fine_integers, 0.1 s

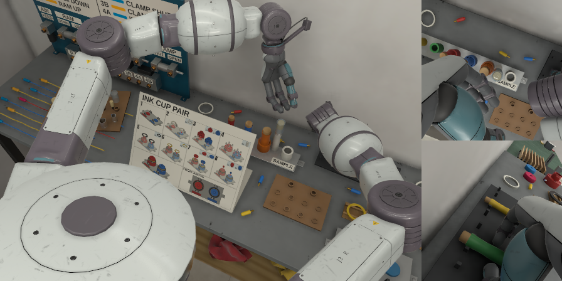R 897 -228 7, 8 0 -100, 13 -99 1, 18, tips 25 31 133, 26 85 135, 8 54 93. L 772 -11 298, -40 -71 -58, -26 -52 81, 36, tips 22 -29 153, 34 -86 155, 9 -86 155. Base. Camera 40 -209 1059, 51 33 -80, 55 -84 1
89743,-22838,734,31248,2122,1232,1760,2461,3143,13290,2570,8452,13519,831,5434,9297,77237,-1135,29761,21420,-5234,-3049,3605,2188,-2950,15300,3383,-8597,15458,857,-8593,15472,0,0,0

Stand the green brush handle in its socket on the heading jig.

89730,-22871,718,31248,2125,1233,1625,2461,3244,13290,2570,8249,13519,831,5360,9309,77242,-1137,29736,21417,-5231,-3052,3402,2088,-3050,15300,3383,-8396,15457,857,-8393,15472,-4,0,0
